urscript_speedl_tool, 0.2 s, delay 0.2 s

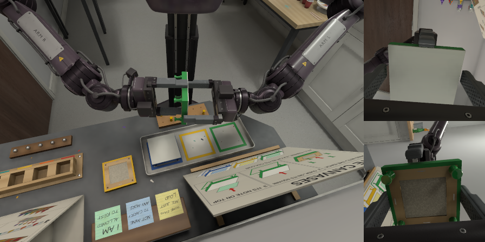R 10 367 322, 100 0 1, 0 -100 0, 98. L 24 374 321, -100 0 -1, 1 0 -100, 110. Base. Camera 1415, 2 83 56, 100 -2 0

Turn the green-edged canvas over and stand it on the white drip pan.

speedl(in_tool([0.000, 0.000, 0.000, 0.00, 0.00, 0.00]), a=5) # right
rq_move(46) # right
speedl(in_tool([0.000, 0.000, 0.000, 0.00, 0.00, 0.00]), a=5) # left
rq_move(46) # left
set_base([0.000, 0.000, 0.00])
